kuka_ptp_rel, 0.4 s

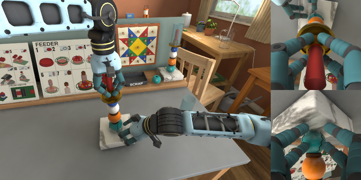R joints 65 55 -78 133 49 -54 -54, 440 -40 62, 47 53 -70, -74 67 1, 22, tips 18 -18 130, 19 20 130, -19 19 131, -19 -20 131. L joints 138 1 -127 70 -33 84 147, 481 -2 244, 0 0 -100, -14 99 0, 4, tips 19 10 130, 19 -10 130, -19 -10 130, -19 9 130. Torso joints 571. Base. Head -11 38. Camera 137 -18 504, 77 -16 -61, -20 -98 0

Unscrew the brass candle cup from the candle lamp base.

R: PTP_REL {A1 0.06, A2 -0.03, A3 0.03, A4 -0.16, A5 0.21, A6 0.05, A7 -0.14}
R: GRIP(24.1)
R: SET_thumb({thumb_x -0.2, thumb_y -1.1, thumb_z 0.6})
R: SET_middle({middle_x 0.0, middle_y 0.9, middle_z 0.1})
R: SET_ring({ring_x 0.0, ring_y -1.0, ring_z 0.2})
L: PTP_REL {A1 -4.14, A2 2.38, A3 6.38, A4 -0.50, A5 -6.82, A6 2.72, A7 -38.04}
L: GRIP(25.6)
L: SET_thumb({thumb_x -0.1, thumb_y 3.8, thumb_z 0.1})
L: SET_index({index_x 0.0, index_y -5.0, index_z 0.4})
L: SET_middle({middle_x 0.0, middle_y -6.0, middle_z 0.6})
L: SET_ring({ring_x 0.0, ring_y 5.5, ring_z 0.3})
